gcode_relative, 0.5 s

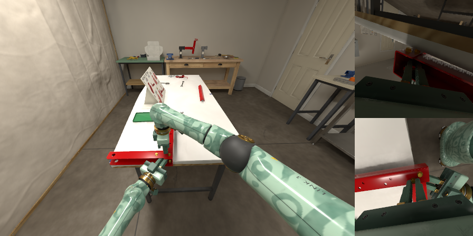R 557 57 78, -2 -3 -100, -100 -6 2, 10. L 546 57 42, 87 -49 0, 49 87 -4, 10. Base. Head 0 35. Camera 178 0 532, 82 0 -57, 0 -100 0

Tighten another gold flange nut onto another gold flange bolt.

T1 G91 G1 X4.7 Y-2.3 Z0.0 A-0.1 B-1.8 C-52.4 S0.0
T2 G91 G1 X0.0 Y0.0 Z0.0 A0.0 B0.0 C0.0 S0.0
